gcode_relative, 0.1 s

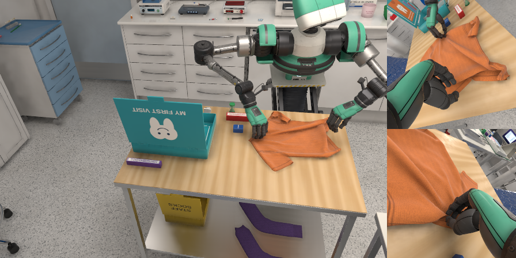R 481 -253 816, 0 1 -100, 84 54 1, 0, tips 16 43 122, 21 57 125, 4 58 124, -12 56 122, -27 58 110. L 503 70 873, -1 0 -100, -3 100 0, 17, tips 16 -33 123, 21 -63 125, 4 -66 125, -12 -64 122, -28 -66 109. Base. Camera 1619 -419 1739, -78 -9 -62, -7 100 -6

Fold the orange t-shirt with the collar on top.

T1 G91 G1 X0.0 Y0.0 Z0.0 A0.0 B0.0 C0.0 S2.2
T1 M100 (thumb) -0.6 -0.9 0.3
T2 G91 G1 X13.5 Y-3.0 Z-4.0 A0.0 B0.0 C1.6 S12.7
T2 M100 (thumb) -0.5 4.5 2.0
T2 M100 (index) 0.4 -1.5 1.0
